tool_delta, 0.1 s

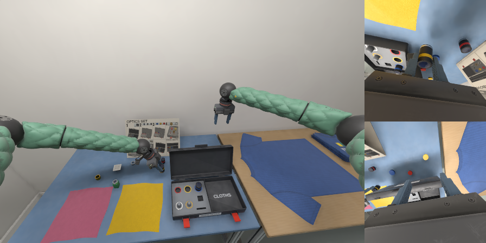R 251 483 717, 0 100 0, 100 0 10, 69. L -136 723 558, 42 91 4, -8 -1 100, 33. Base. Camera 837, 0 56 83, 100 0 0

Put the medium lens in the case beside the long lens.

R500500500500500500500 L498486488494500485489 B500500500
